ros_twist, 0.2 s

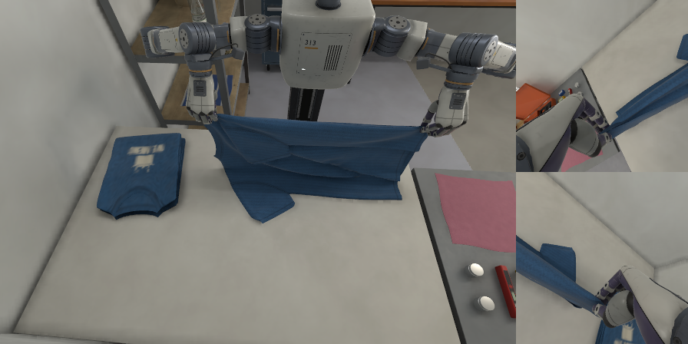R 405 -336 1078, -21 0 -98, 98 0 -21, 0, tips 15 32 124, 21 47 125, 5 46 125, -12 47 122, -28 49 109. L 406 293 1063, -21 0 -98, -98 0 21, 1, tips 15 -30 124, 21 -47 124, 3 -46 125, -12 -47 122, -28 -49 109. Base. Camera 950 -146 1641, -54 -6 -84, -8 100 -2

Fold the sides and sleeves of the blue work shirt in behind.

right_twist: {linear: {x: 0.002, y: -0.013, z: -0.001}, angular: {x: 0.00, y: 0.00, z: 0.00}}
right_gripper: {position: 0.000}
right_thumb: {thumb_x: 0.000, thumb_y: 0.000, thumb_z: 0.000}
right_index: {index_x: 0.000, index_y: 0.000, index_z: 0.000}
right_middle: {middle_x: 0.000, middle_y: 0.000, middle_z: 0.000}
right_ring: {ring_x: 0.000, ring_y: 0.000, ring_z: 0.000}
right_little: {little_x: 0.000, little_y: 0.000, little_z: 0.000}
left_twist: {linear: {x: 0.001, y: 0.013, z: -0.001}, angular: {x: 0.00, y: 0.00, z: 0.00}}
left_gripper: {position: 0.000}
left_thumb: {thumb_x: 0.000, thumb_y: 0.000, thumb_z: 0.000}
left_index: {index_x: 0.000, index_y: 0.000, index_z: 0.000}
left_middle: {middle_x: 0.000, middle_y: 0.000, middle_z: 0.000}
left_ring: {ring_x: 0.000, ring_y: 0.000, ring_z: 0.000}
left_little: {little_x: 0.000, little_y: 0.000, little_z: 0.000}
cmd_vel: {linear: {x: 0.000, y: 0.000}, angular: {z: 0.00}}
